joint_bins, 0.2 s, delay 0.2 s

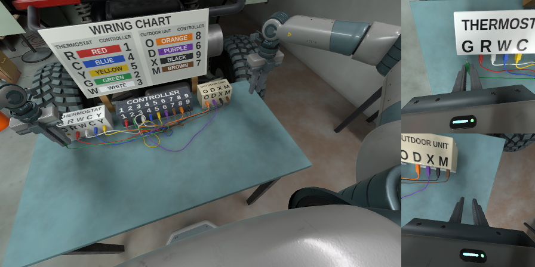R joints 90 61 -96 93 -91 84 -147, 613 -444 131, 0 0 -100, 0 -100 0, 25. L joints 89 51 -108 87 -90 70 -136, 650 386 52, 2 0 -100, 12 -99 0, 11. Torso joints 720. Base. Camera 125 -24 634, 55 -18 -82, -32 -95 0

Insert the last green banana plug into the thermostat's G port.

128 128 128 128 128 128 128 49 129 128 126 128 128 127 128 0 128 128 128 128
